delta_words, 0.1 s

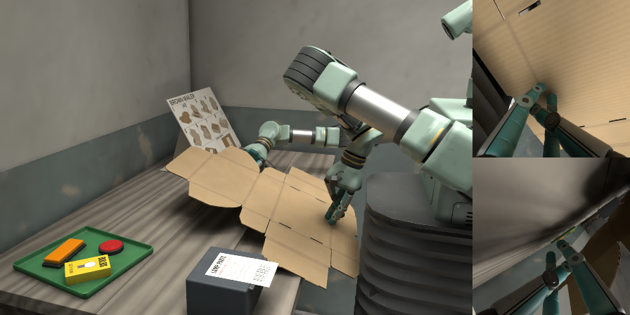R 10 429 1191, -51 45 -74, 7 -83 -56, 30, tips 0 34 130, 13 12 155, -15 8 155. L 250 448 960, -31 95 3, -94 -32 9, 29, tips 0 -34 130, 13 -13 155, -14 -6 155. Base. Camera 1286, 0 29 96, 100 0 0

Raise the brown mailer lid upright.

R left 10 near 21 tipaway 0 open 1t500501499i500500500m500500500 L left 1 down 2 tipaway 0 open 3t500501500i500499500m498496501 B500500500
